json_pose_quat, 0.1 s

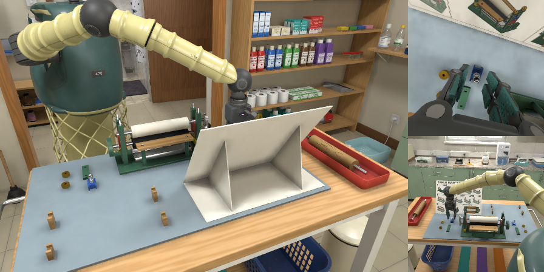R 829 254 929, 1 0 -100, -29 -96 0, 40. Base. Camera 1475 -445 1439, -68 57 -46, 64 77 0
{"arm": {"position": [0.829, 0.254, 0.929], "rotation": [0.002, -0.989, 0.147, -0.003], "gripper": 0.040}, "base": [0.000, 0.000, 0.000]}

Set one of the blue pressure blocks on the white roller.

{"arm": {"position": [0.828, 0.254, 0.906], "rotation": [0.001, -0.989, 0.147, -0.003]}}
